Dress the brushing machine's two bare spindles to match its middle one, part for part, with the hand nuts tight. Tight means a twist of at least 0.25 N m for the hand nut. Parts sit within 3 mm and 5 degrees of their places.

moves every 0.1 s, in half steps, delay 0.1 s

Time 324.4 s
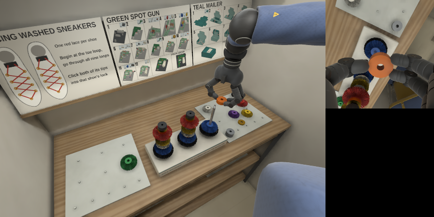C543 R559619389501600501575500434034t500471658i515527660m485527660e643518317

R473508491
hold
hold
R499500502499500502500
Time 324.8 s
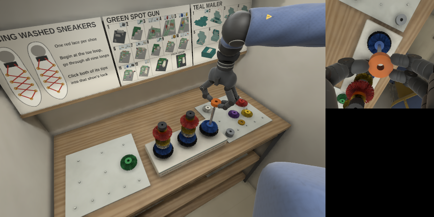C543 R554620388501600501575500434034t500471658i515527660m485527660e640518319

hold
R496504502497500501500
R496508502e495500502
R496516502498500499500
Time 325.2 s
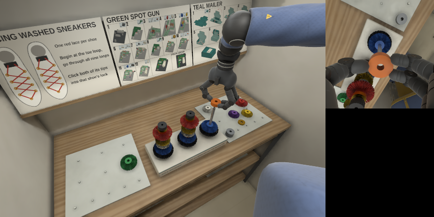C543 R554621388500600499575500434034t500471658i515527660m485527660e641519320

R497522501
R500530500
R498536499497500501500
R497542501486500508500
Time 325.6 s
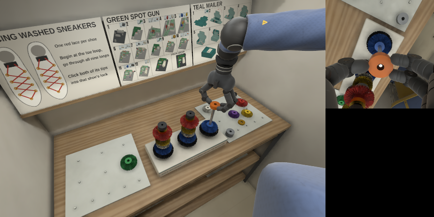C543 R554626388500600498575499434034t500471658i515527660m485527660e640520321

R498548503473500515500
R499554502467500518500
R499558502465500517500
R498560503465500517500t500505499i500494498m500494497
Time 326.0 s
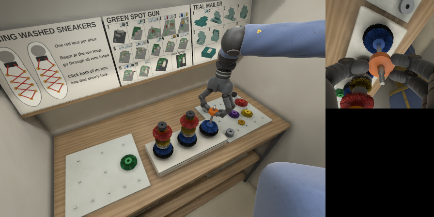C543 R554636388490597479576494435034t500471658i515527660m485528661e644530330

R496562502467500518500e512562548
R497560501480500512500
R498558499
R498542499
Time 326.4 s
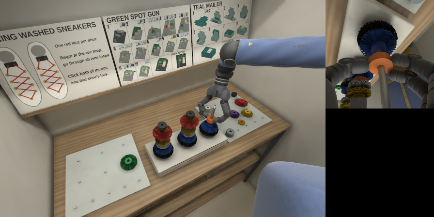C543 R554649388482590461577488437033t500471658i515528661m485527660e646542340

R498528499
hold
R498504499
hold
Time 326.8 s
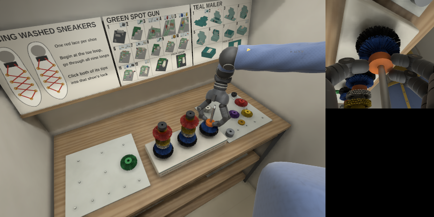C543 R554654388482590461576488437033t500471658i515528661m485527660e647547343

hold
Rt500502499i500497498m500497499
R497498498t500500501i500499500m500499500
Rt500498500i500502500m500502500
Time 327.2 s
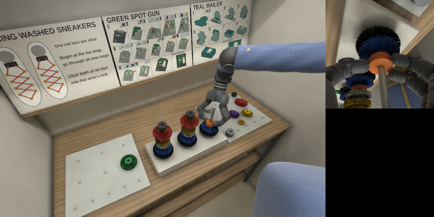C543 R554654388482590461576489437034t500471658i515528661m485527660e647547343

R498498499t500497500i500503500m500503500
Rt500496500i500504500m500505500
Rt500494501i500507501m500507501
Ri500505501
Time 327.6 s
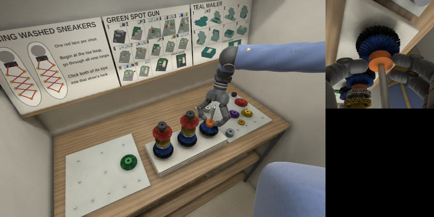C543 R554653388482590461576489437041t500468659i515531661m485530660e647546342

hold
R499500502t500503499i500497498m500496499
R507492513t500504499i500496498m500496499
R514486528t500504499i500496499
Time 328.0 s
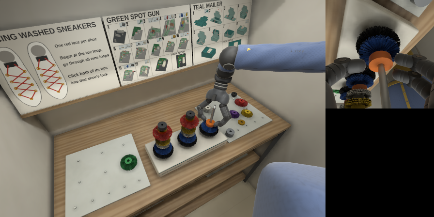C543 R554653389482590461576489437045t500465659i515534661m485533660e647546342

R521496553504500498500t500503500i500496500m500497500
R523510573510500494500t500503499i500499499m500499499
R519522584519500490500t500501500i500498500m500499500
R515530587525500489500t500502499m500499499
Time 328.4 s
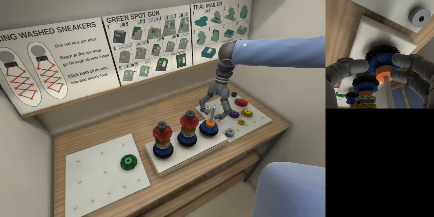C543 R559653402483592465576490436038t500469658i515530660m485530660e642545344

R515536587527500485500t500503499i500497500m500497500
R513536588529500484500t500499500i500500501m500500501
R511538587529500484500t500499501m500500501e469502515
R510540584528500486500i500501500e471506516
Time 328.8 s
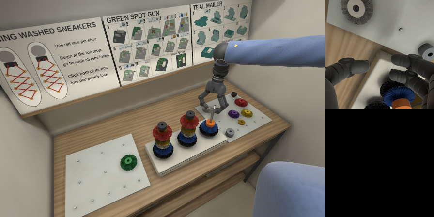C543 R562661421492598483576495435035t500470658i515528660m485528660e634545348

R508538583525500489500
R510534577521500491500
R508526562515500494500
R507518545e494526519
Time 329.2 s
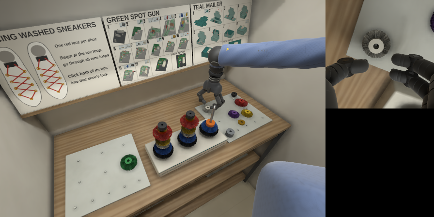C543 R564669439499600498575499434037t500470659i515529660m485529660e626548352

R503510523e502520513
Re505508503
hold
hold
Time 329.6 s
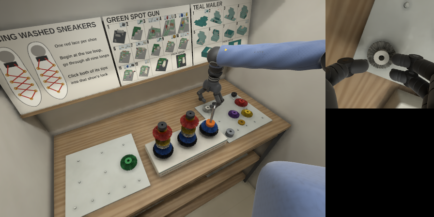C543 R565671443500600499575500434037t500470659i515529660m485529660e625552355

R501516498
R502532497501500498500
R502538497
R499532497
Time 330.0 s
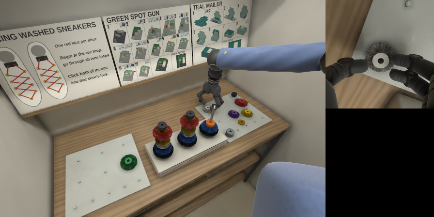C543 R566675443500600500575500434037t500470659i515529660m485529660e626554356

R499522497
R498514499
R498508499
hold
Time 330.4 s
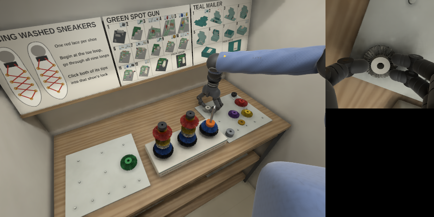C543 R566680443500600500575500434037t500470659i515529660m485529660e626557357

hold
Rt500506500i500495500m500495500
hold
Ri500495500m500495500
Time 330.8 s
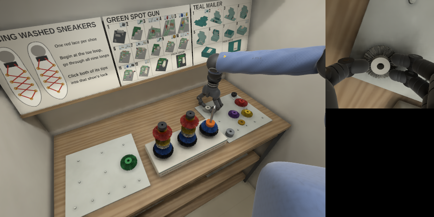C543 R566680443500600500575500434032t500472659i515527660m485527660e626557357

Ri500495500m500495500
Rt500497500i500495500m500495500
Ri500495500m500495500
Ri500495500m500501500
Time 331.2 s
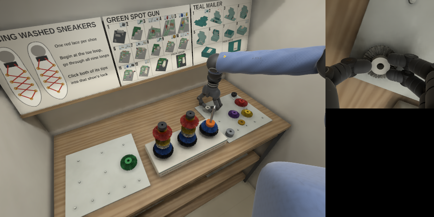C543 R566680443500600500575500434025t500474659i515521660m485522660e626557357

Ri500495500
Rt500502500i500500499m500499500
Rt500504499i500499499m500496499
Rt500506498i500497498m500494498
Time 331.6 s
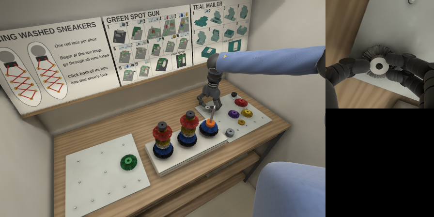C543 R566680443500600500575500434025t500473659i515519660m485521660e627557357

hold
Ri500496499
hold
hold
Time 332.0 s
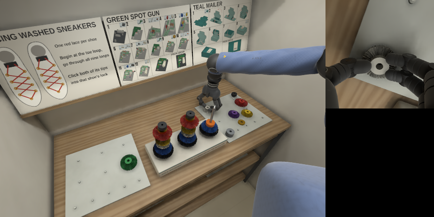C543 R566680443500600500575500434023t500474658i515519660m485520660e626557357

R497484498
R498464496
R496440491t500505498i500495498m500495498
R494424485
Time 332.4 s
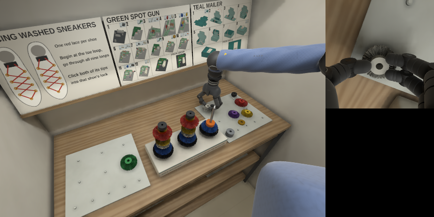C543 R566675443500600500575500434023t500474658i515519660m485520660e626555356

R491410479
R491406472
R490408465m500495498e503442458
R488410456t500506498i500495497m500494498e504442456
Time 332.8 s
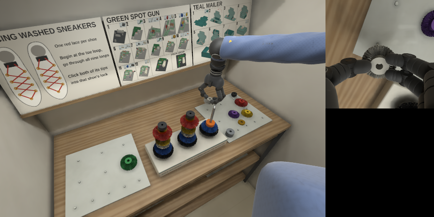C543 R565656438500600501575501434022t500474658i515519660m485520660e627545350

R486412451e507446456
R485416445e509450452
R485420441e511452451
R484424436e511454451
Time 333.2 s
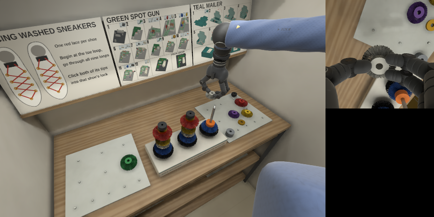C543 R562637427500600501575500434022t500475658i515519660m485520660e628533340

R481430432497502501500e514456451
R481438425
R477446418
R477458414
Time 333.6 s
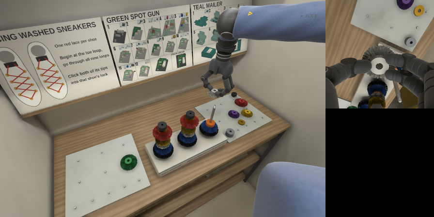C543 R559622411500600501575501434022t500475658i515519660m485520660e632523329

R477474411e526474455
R478486417e515464444
R481498432e511472456
R486506451e516490477
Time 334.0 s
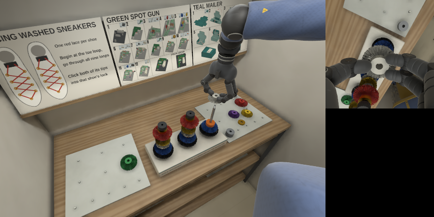C543 R555617393500600501575500434022t500475658i515519660m485520660e636516318

R493508475
R498504492
hold
hold
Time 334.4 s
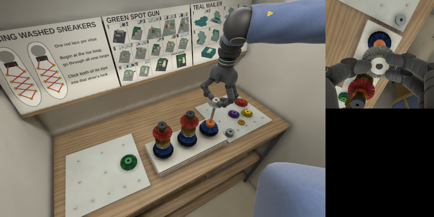C543 R554618388500600500575500434022t500475658i515519660m485520660e638515315

hold
hold
R497502501
hold
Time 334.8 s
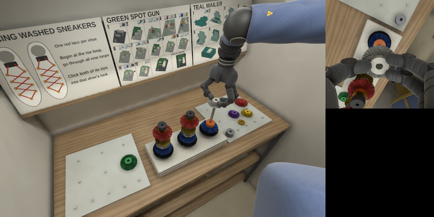C543 R554618388500600500575500434022t500475658i515519660m485520660e638515315

R497502501
hold
hold
R498506499498500499500
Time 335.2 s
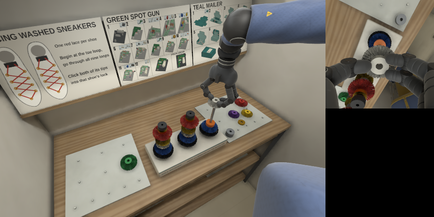C543 R554618388500600500575500434022t500475658i515519660m485520660e638515316

R498510499495500497500
R500516500
R499522502
R500530500
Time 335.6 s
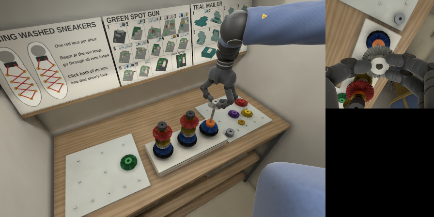C543 R555621388501600497575497434022t500475658i515519660m485520660e636515317

R498536499
R498542499
R497550501
R497568501e510526526
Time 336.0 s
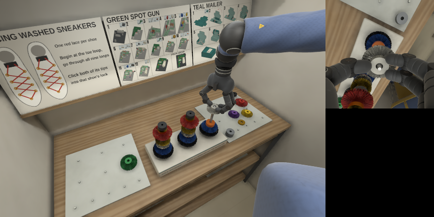C543 R555629388501600498575497434022t500475658i515519660m485520660e638519321

R497582501
R498576499
R498560499
R498538499
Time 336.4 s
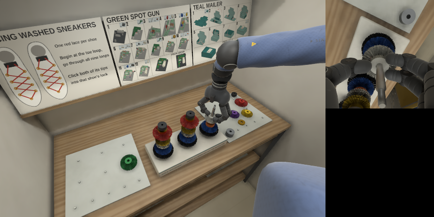C543 R555645388501600497575497434022t500475658i515519660m485520661e640526328

R498522499
R498510499
Rm500493496
hold
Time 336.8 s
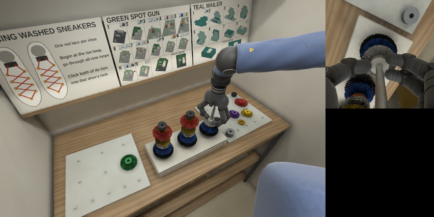C543 R555649388501600498575498434022t500475658i515519660m485520661e641529331

hold
R497498501t500503499i500497499m500497498
Rt500501500i500500501m500500501
R498498499t500498500i500502500m500502500
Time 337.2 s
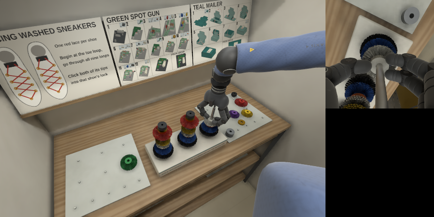C543 R555649388501600498575498434022t500475658i515519660m485520660e641529330

Rt500497500i500503500m500503500
Rt500496499i500504499m500504499
Rt500494500i500509500m500508500
Rt500497500
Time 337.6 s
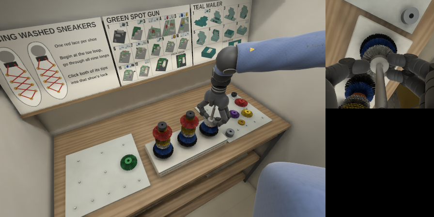C543 R555648388501600498575498434029t500471658i515522660m485524660e641529330

Rm500504500
Rt500501500
R502498504
R514492515
